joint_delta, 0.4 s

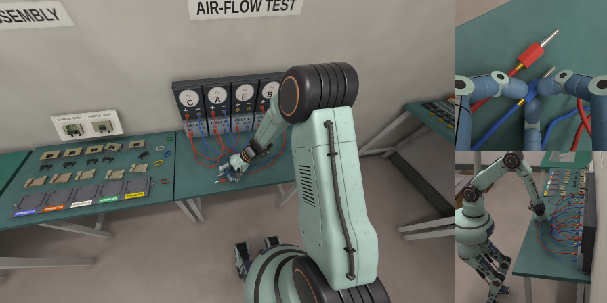R joints 1 38 116 65 42 -94, 396 147 9, -5 61 -79, 84 46 30, 14, tips 0 -13 130, 13 8 133, -15 10 134. Torso joints 254. Base. Head -10 54. Camera 45 197 693, 58 -10 -81, -17 -98 0

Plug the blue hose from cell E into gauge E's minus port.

R501501501506503491499t500497502i496498500m499499499 B500500500 E499499
